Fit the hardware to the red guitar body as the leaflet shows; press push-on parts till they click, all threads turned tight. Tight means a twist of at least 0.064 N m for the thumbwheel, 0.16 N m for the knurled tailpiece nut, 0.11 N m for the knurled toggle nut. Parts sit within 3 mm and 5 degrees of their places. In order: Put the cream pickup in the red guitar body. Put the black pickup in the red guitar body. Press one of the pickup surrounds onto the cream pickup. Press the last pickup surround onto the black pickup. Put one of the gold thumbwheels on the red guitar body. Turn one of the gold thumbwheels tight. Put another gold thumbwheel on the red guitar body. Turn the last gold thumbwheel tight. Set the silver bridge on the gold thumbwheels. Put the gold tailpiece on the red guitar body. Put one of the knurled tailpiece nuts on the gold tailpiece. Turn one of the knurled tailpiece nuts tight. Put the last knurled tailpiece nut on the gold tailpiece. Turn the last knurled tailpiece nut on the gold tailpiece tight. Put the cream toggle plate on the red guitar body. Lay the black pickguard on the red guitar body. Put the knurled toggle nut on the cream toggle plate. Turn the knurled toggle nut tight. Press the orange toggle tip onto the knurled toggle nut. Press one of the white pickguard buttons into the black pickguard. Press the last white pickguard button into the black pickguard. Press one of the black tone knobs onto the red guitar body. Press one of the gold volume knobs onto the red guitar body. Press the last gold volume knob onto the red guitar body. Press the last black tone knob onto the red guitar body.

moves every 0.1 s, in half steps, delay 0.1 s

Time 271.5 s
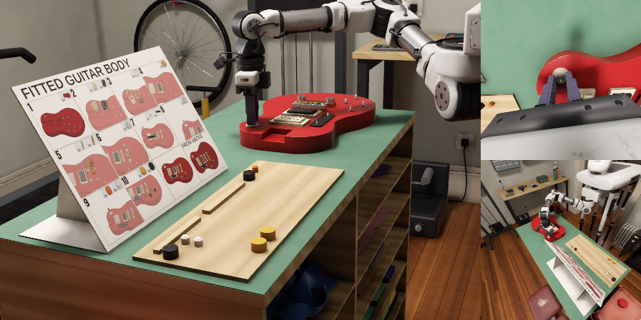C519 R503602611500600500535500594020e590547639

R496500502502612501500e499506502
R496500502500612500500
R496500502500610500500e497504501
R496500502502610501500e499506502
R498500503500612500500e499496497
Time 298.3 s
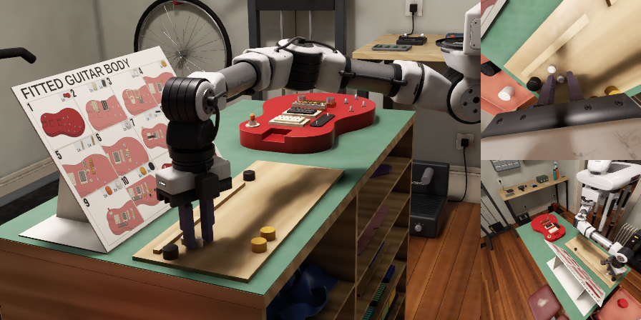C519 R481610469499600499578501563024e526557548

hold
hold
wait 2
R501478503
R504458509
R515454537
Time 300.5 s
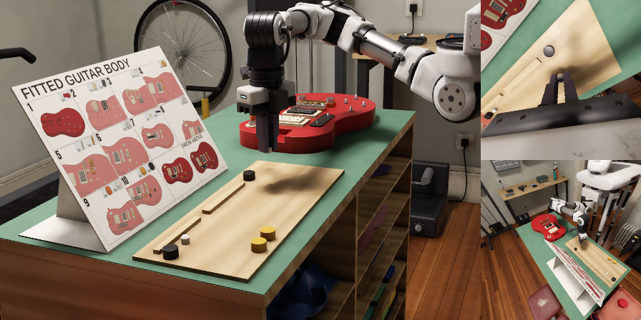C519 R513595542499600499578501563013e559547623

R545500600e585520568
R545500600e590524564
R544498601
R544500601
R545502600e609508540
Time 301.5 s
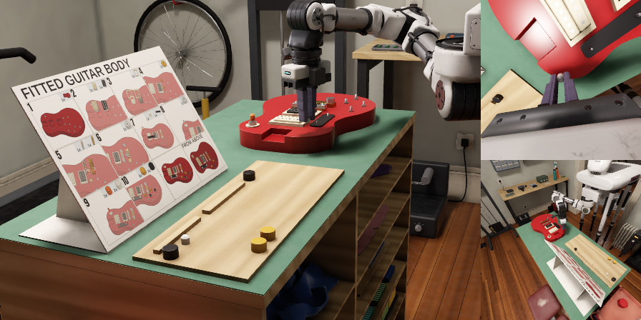C519 R537596595500600500578500563013e614554645

R527512560
R517514541
R509510520
hold
hold
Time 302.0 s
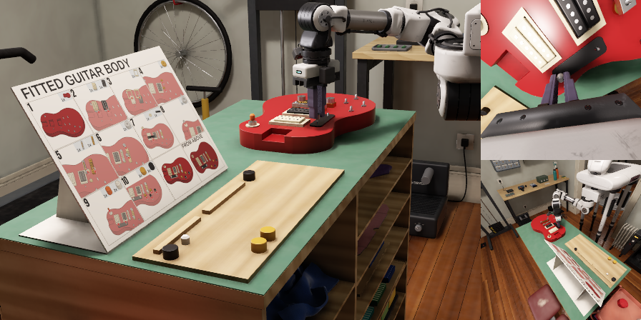C519 R542599606500600500578500563013e623557645

hold
R500502500
R500506500
R500508500
R500508500
R501506498
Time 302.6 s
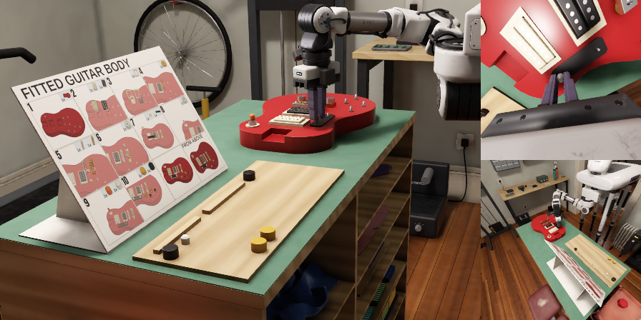C519 R542600606500600500578500563013e623557645

R500506500
R500504500
hold
hold
R500504500
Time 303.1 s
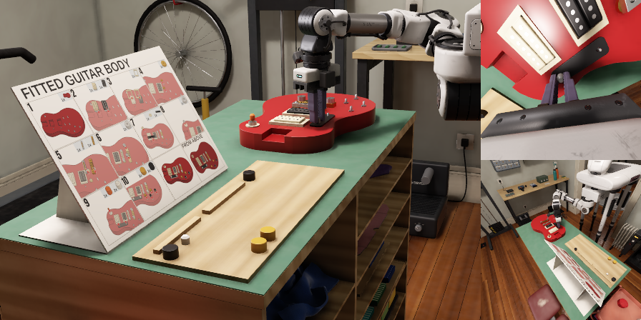C519 R542601606500600500578500562013e623558645

R500508500
R500510500
R500512500
hold
hold
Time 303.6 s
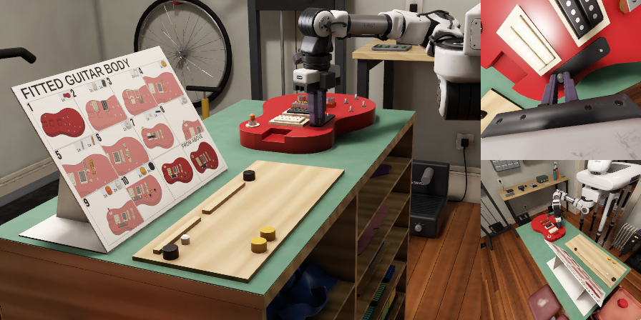C519 R542602606499600500578500562013e623558645

R500506500
R500502500501500498510
R500502500500500500507
R500502500500500500500
hold
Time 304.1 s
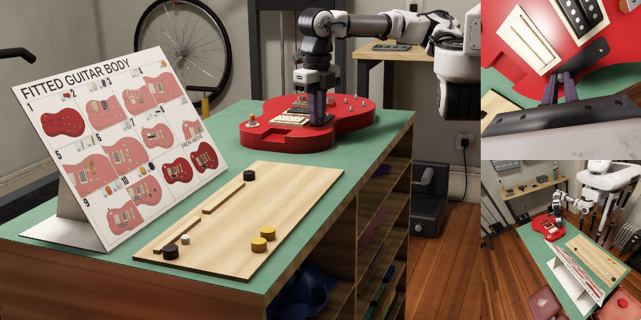C519 R542602606499600500578500562013e623558645

hold
R500500500
R501496498
R499480495
R492466486500498500504
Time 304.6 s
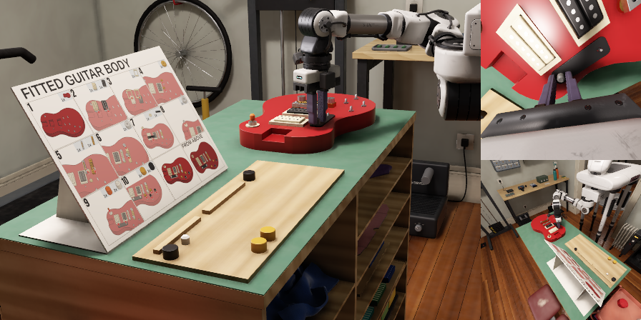C519 R542600606500600501578500562020e622557645

R478468459
R464478429500496500500
R456488410500494500500
R453494404500492500500
R453498404
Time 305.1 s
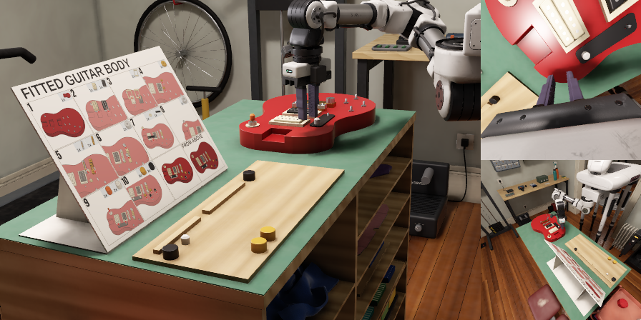C519 R534595590500600501576500565024e609550644

R453500404500494500500e395478472
R451500403499494502500
R451502403499492502500e397488459
R453504404500494500500e390514457
R453504404498494499500e392518451
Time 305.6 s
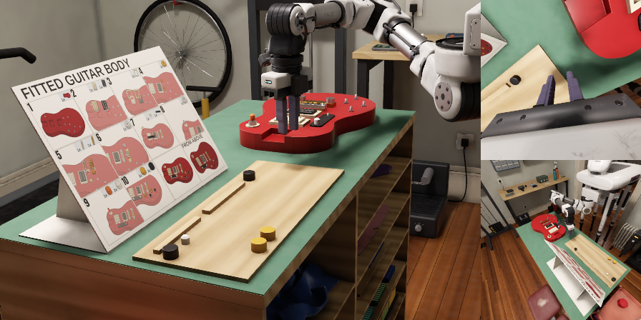C519 R521595564500600501572500570024e582544635

R451504403497494501500e402504441
R451504403499494502500e412492433
R452506401499494502500e418494427
R453508404500492500500e423496423
R453508404500492500500e428500419
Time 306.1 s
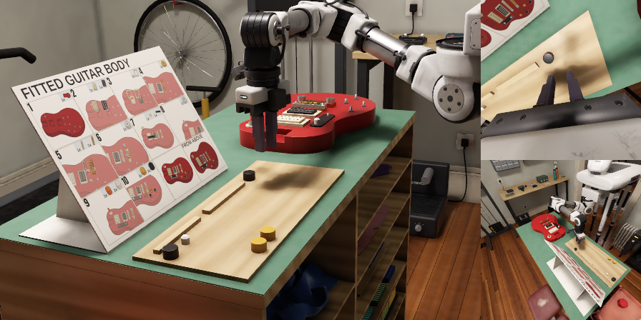C519 R507597536500600500567500574024e551545615

R453506404499494502500e434502416
R453508404499494502500e441504413
R450508404501494503500e444508410
R450510404501494503500
R453510404499494502500
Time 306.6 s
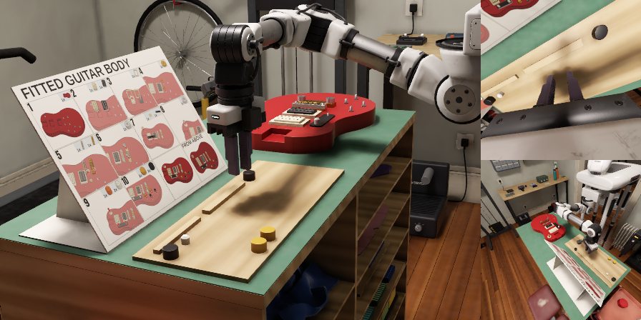C519 R494598510500600500563500578024e535546591

R453512404499494502500
R452512406499494502500
R450514404499492502500
R452516406499492502500
R455518412500494500500
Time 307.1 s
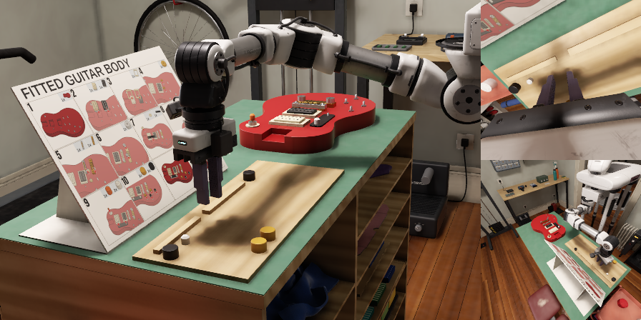C519 R483601487500600500558500581024e528550569

R459518424499496502500
R469518444499496502500
R480518464
R489512484
hold
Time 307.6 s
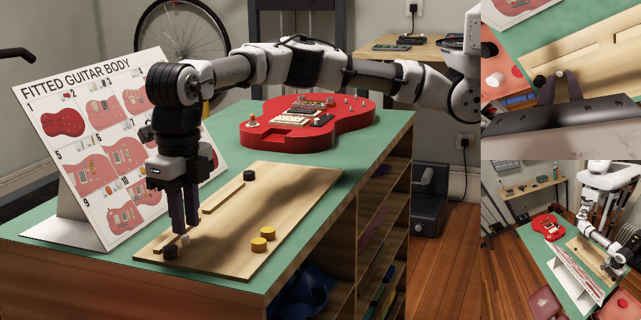C519 R475606471500600500555500583024e526556545

R499500502
hold
R500502500
R500510500
R500520500
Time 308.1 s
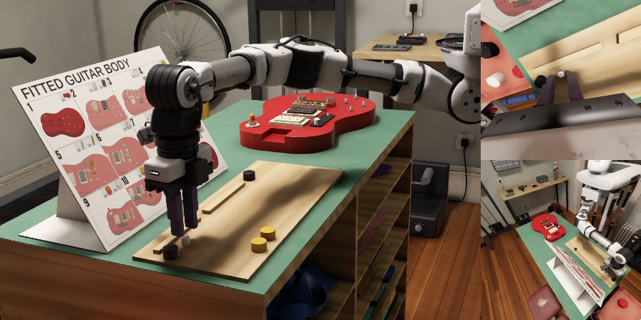C519 R475607471499600499555501583024e526556546

R499522502
R500518500
R500510500
hold
hold
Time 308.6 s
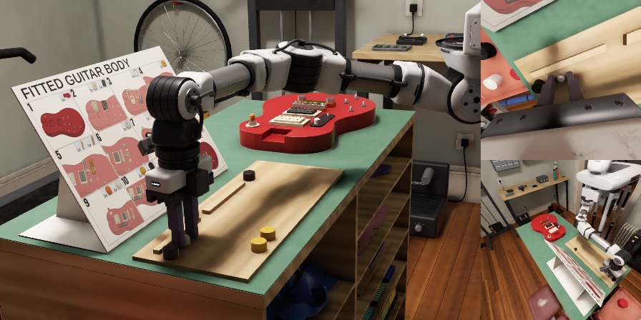C519 R475610471499600499555501583024e526558546

R500500500500500500483
hold
hold
hold
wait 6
R503480507
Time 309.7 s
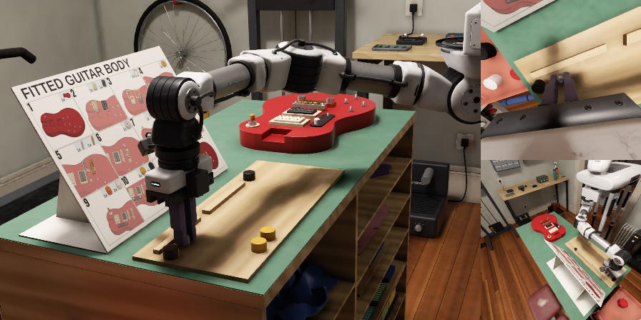C519 R475610471499600499555501583013e526558546

R509460520
R523454547
R537464574
R545470592
R548476599
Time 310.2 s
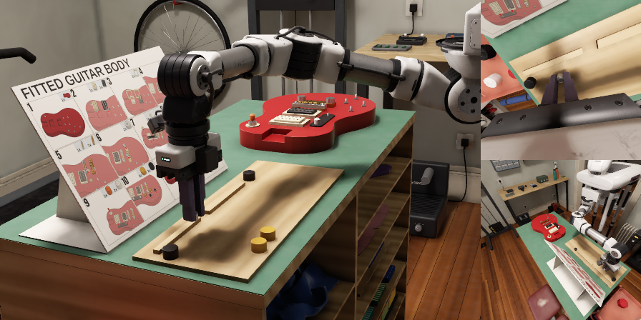C519 R480602480499600499555501583013e527552558

R548480602
R550484603
R552486604e536490606
R552488604
R550490603
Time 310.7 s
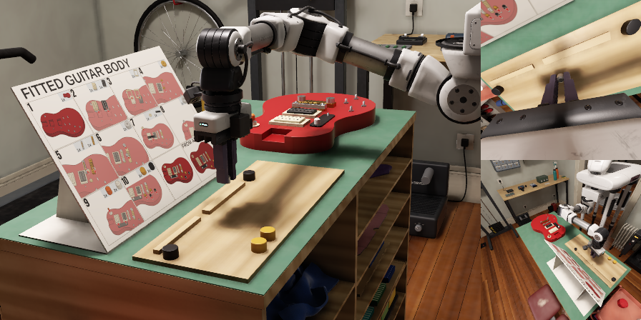C519 R494597509498600500555501583013e537546593

R550490603
R550492603
R552492604
R552494604
R550494603e578514584
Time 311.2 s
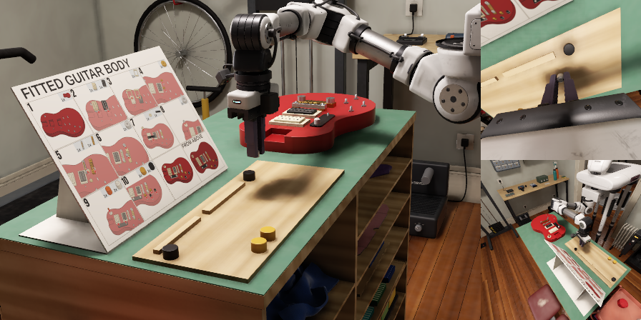C519 R507595536499600500555501583013e554544617

R550494603
R550496603
R550496603
R550498603
R550498603e600534556
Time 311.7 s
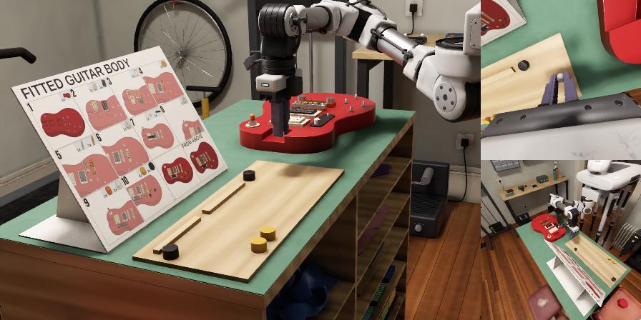C519 R520594561499600500555500583013e573548633

R550498603e600536547
R550500603e612514535
R550502603e621498524
R550502603e616506516
R548504602e612504507
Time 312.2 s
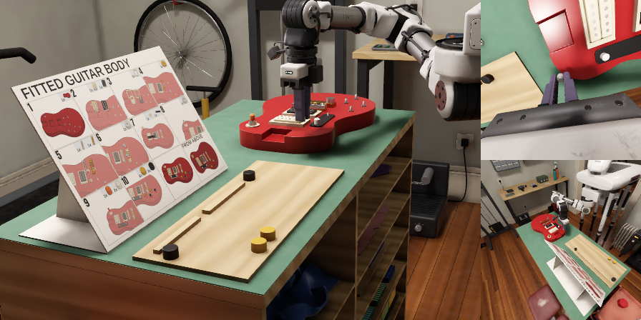C519 R533594588499600500555500583013e602553644

R548506602e611496497
R549506600e603502492
R548508594500500500500e594494484
R542512586e578498484
R530516563e553508490
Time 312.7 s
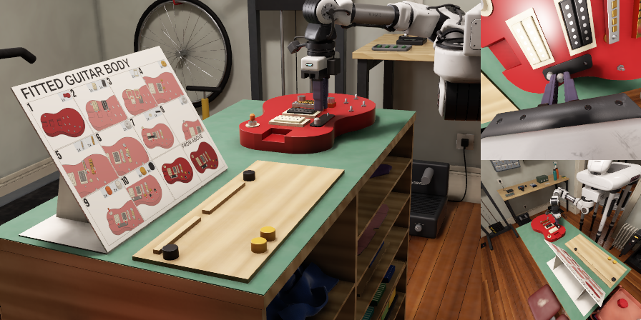C519 R547596617500600500555500583013e635554642

R520518540e531514495
R509512520
hold
hold
R499504502
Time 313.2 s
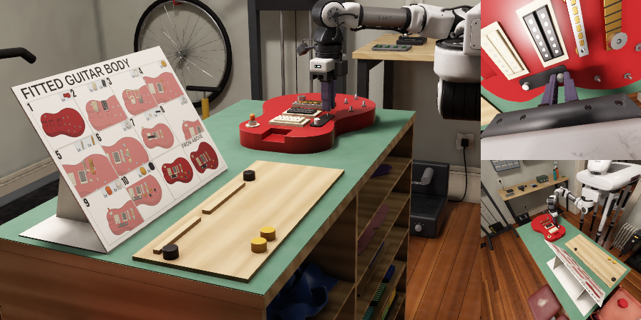C519 R551599624500600501555500583013e639556641

R499506502
R500508500
R500506500
R500506500
R500506500
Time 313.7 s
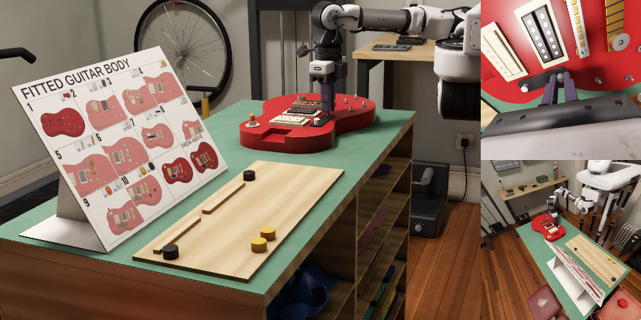C519 R551600624500600501555500583013e639556642

hold
hold
hold
R500504500
R500510500
R500512500
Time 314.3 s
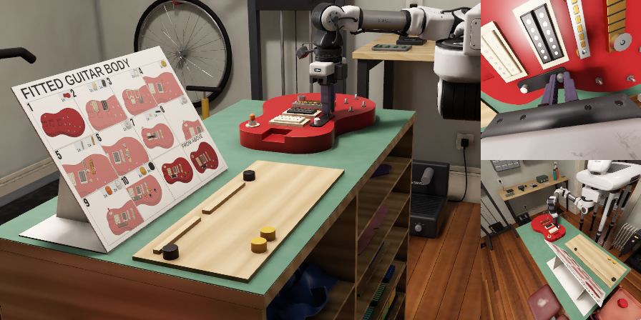C519 R551601624500600501555500583013e639557642

R500510500
R499510502
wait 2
R499506502
R499502502500500500510
R499502502500500500507
hold
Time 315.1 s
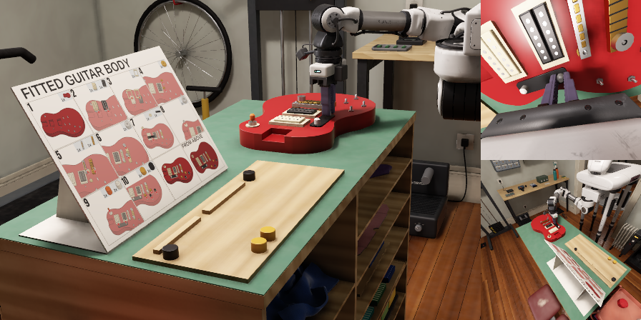C519 R551602624500600500555500583013e639557642

hold
R500496500
R499478495
R492464486500500500515
R475466457
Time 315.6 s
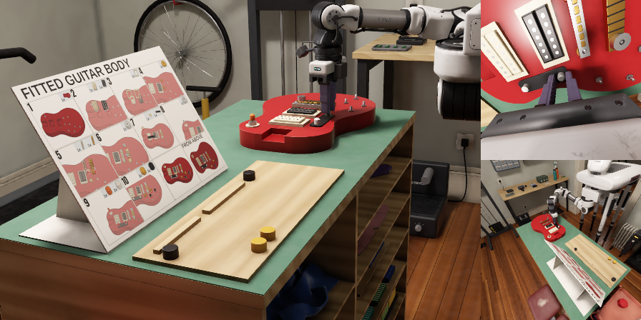C519 R550598623500600501555500583020e638555642

R456478426
R444490410
R443496405
R443502405
R444504403
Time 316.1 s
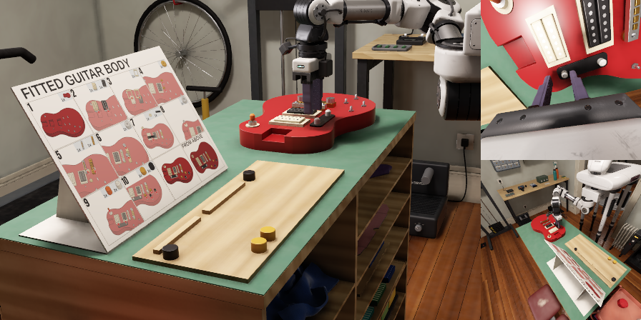C519 R538595603500600501555500583035e622547642

R441506404e388498493
R441506404e380514490
R441510404e384506479
R443510405e392488465
R444512403500500500500e387504460
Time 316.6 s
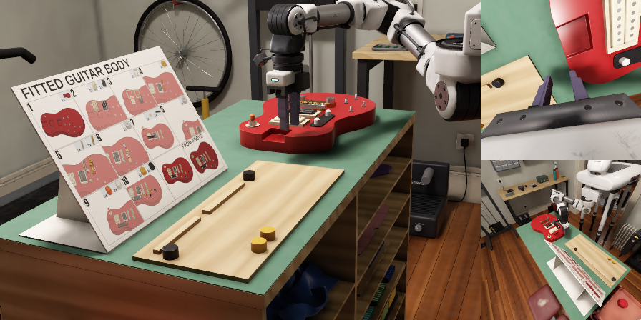C519 R523597578500600500555500583035e592545639

R443514405e385524458
R443518405e393520449
R444518408e405504440
R448520412e417502440
R452524422
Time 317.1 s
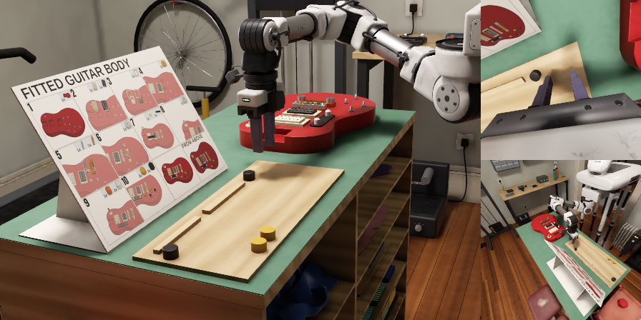C519 R506601550500600500555499583035e559547623

R464524443
R478522463
R490512485
hold
R500500500
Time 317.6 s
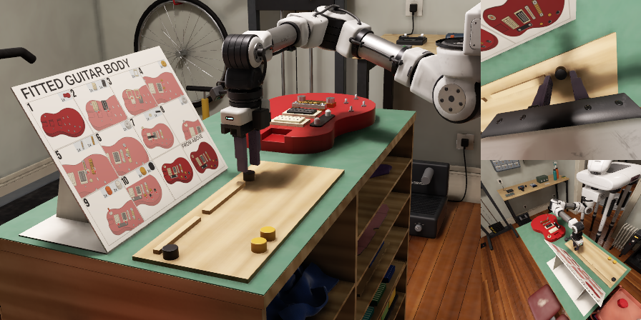C519 R501606542500600500555500583035e551549616

hold
R500502500
R499512502
R502522501
R502524501
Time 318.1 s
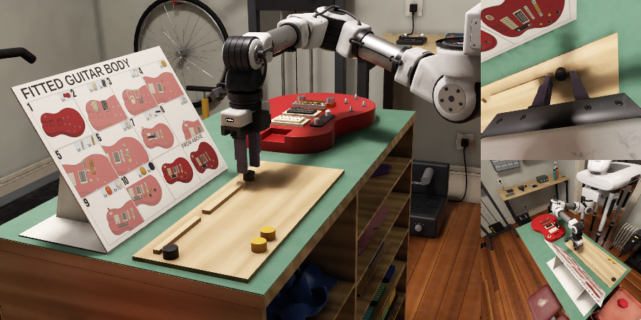C519 R501608542500600500555500583035e551550617

R500520500
hold
R500504500
hold
R500500500500500500480
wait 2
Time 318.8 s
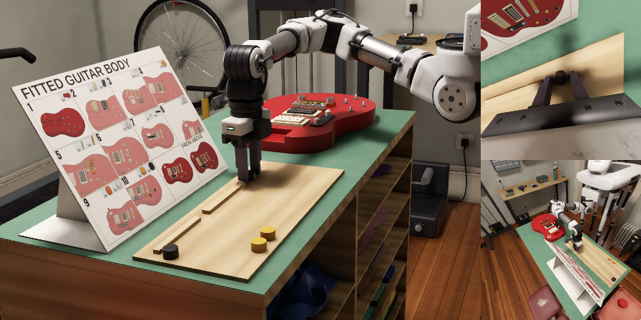C519 R501611542500600500555500583035e551551617

hold
hold
hold
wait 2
R506482509
R515464521
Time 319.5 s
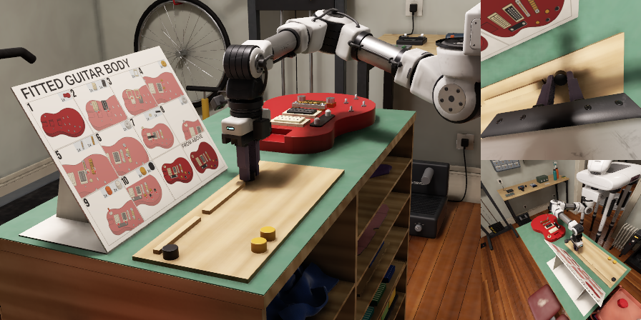C519 R501611542500600500555500583024e551551617

R531456545
R545460565
R556466578
R561470584e589500561
R564476588e595508560
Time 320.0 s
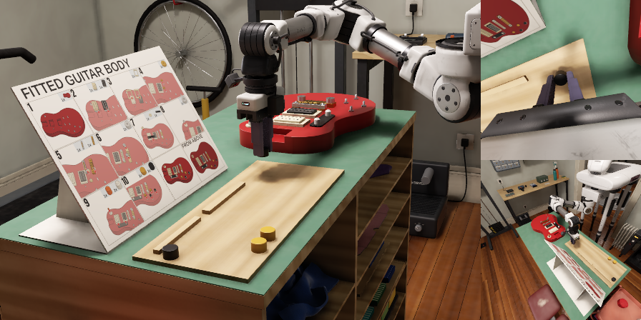C519 R510601554499600500555501583024e564546627

R563480589e600510556
R565484590e604512549
R566486589e608516542
R566488589e609522536
R563490589e609526528
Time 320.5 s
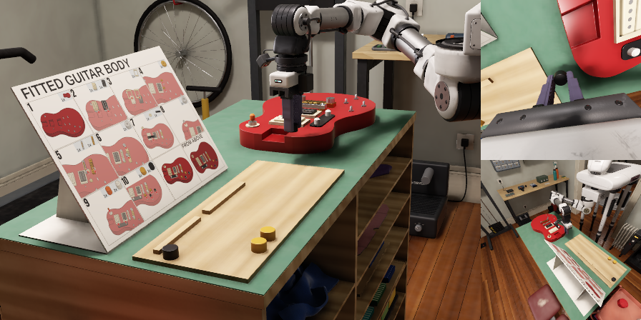C519 R527596578499600500555500583024e592549641

R565492590e612522519
R565494590e623498504
R565494590e621498496
R565494590e618498487
R563496589500500500500e614496478
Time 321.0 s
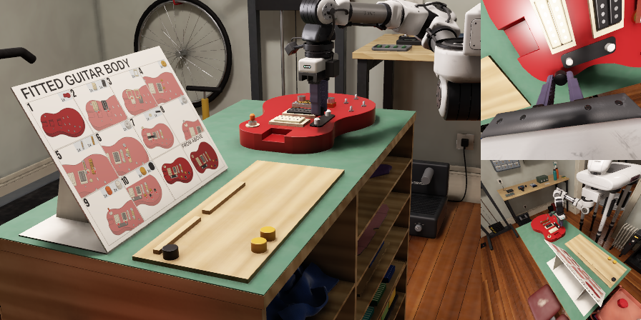C519 R546594604500600500555500583024e629553643

R565498590e604504474
R565500590e598494466
R565502590e589498465
R565502590e576506467
R564506588e569498462
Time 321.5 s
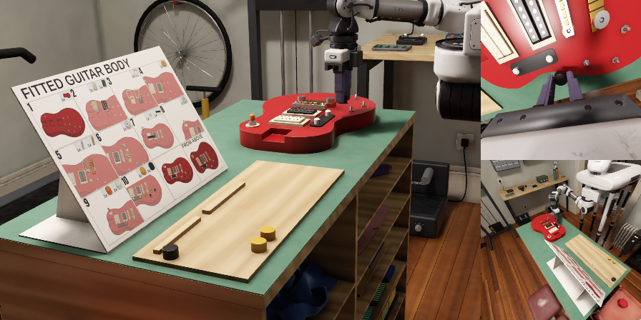C519 R562593626500600500555500583024e650553636

R560510583e558496465
R553512574
R538516553
R524518533
R511512516
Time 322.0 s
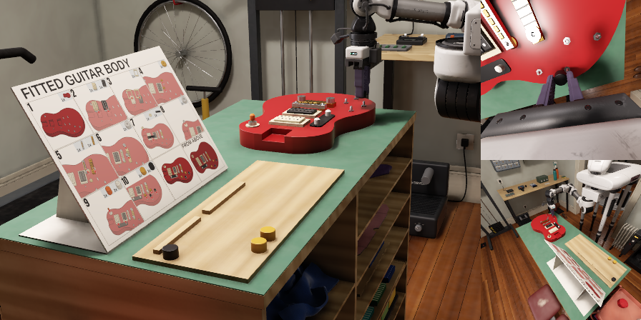C519 R576596645500600500555500583024e664555629

hold
hold
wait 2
R498502499
R498506499
R498508499
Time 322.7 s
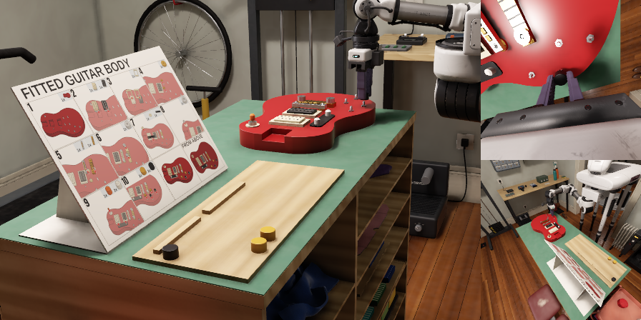C519 R578598647500600501555499583024e665556629

R500508500
R500506500
R500506500
hold
hold
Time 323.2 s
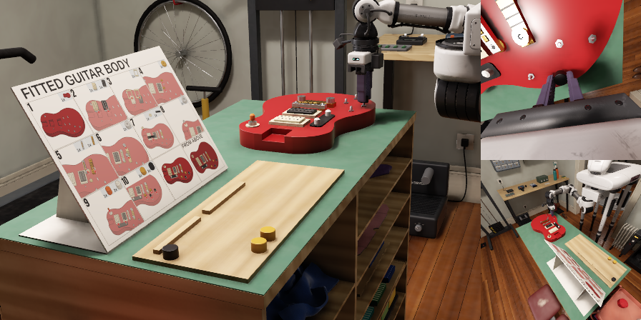C519 R578600647500600501555500583024e665557629

hold
R500504500
R500510500
R500514500
R500514500
R500512500
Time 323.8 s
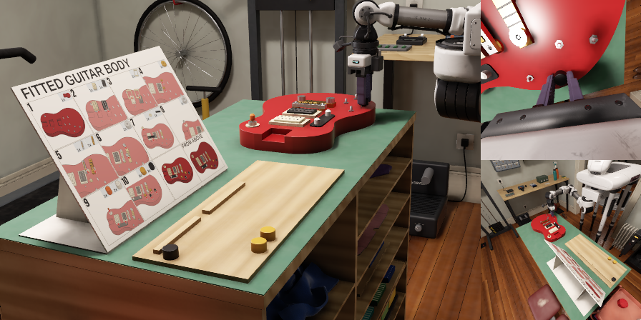C519 R578602647500600501555499583024e665558629

R500516500500500500500
hold
hold
R500510500
R500504500500500500510
R498504499500500500507
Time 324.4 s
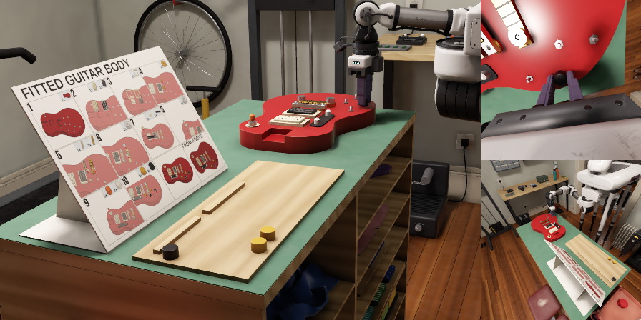C519 R578602647500600501555499583024e665558629

hold
R500502500
R500496500
R499478497
R496462488500502500504
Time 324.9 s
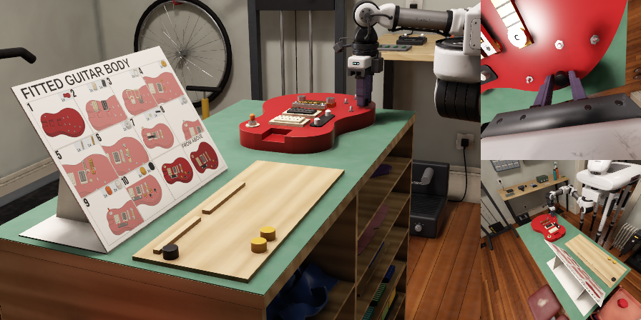C519 R578602647500600501555499583031e665558629

R484464457500504500500
R472474427500506500500
R463484407500506500500
R461490402500508500500
R462494397498508499500
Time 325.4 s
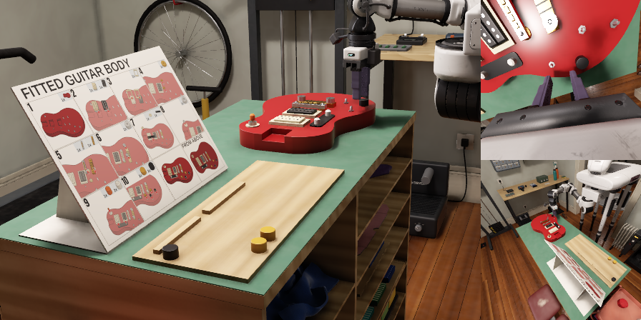C519 R572595634500600501558499581035e662551629

R460496396498508499500
R460498396497508501500
R459500398499508502500e430488528
R459502398499508502500e417498534
R459502398498508499500e399500535
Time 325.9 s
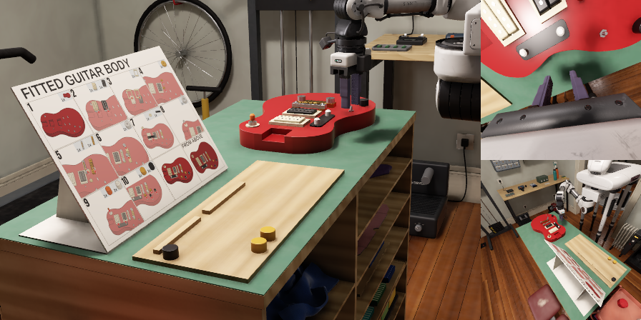C519 R561594607500600501564499577035e648543634

R460502396498508499500e387502532
R460502396500508500500e377502526
R461504399499508502500e370504515
R461504399497508501500e362506503
R459506398498508499500e357504493
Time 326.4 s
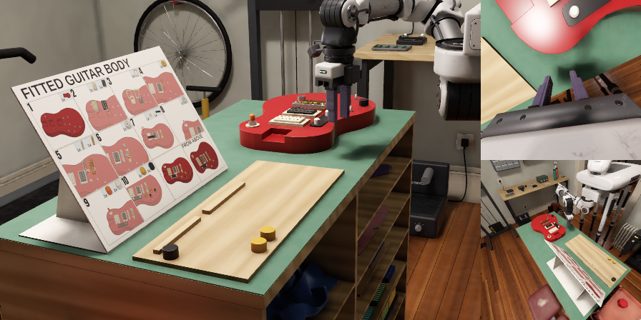C519 R551594580500600501570499572035e617542641

R459506398500508500500e352506478
R460506396499508502500e355512466
R462506397497508501500e366508452
R461506399498508499500e371510443
R459506398500508500500e377510433
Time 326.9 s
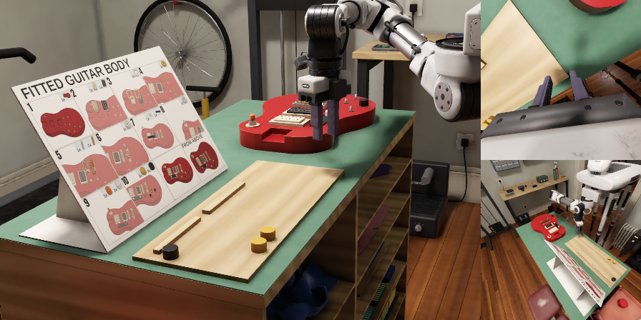C519 R540596552500600500575500566035e579544634

R459508398499508502500e392502423
R461510399499508502500e398514417
R461508399499506502500e407514414
R459510398500506500500e422502409
R461510399500508500500e438490406
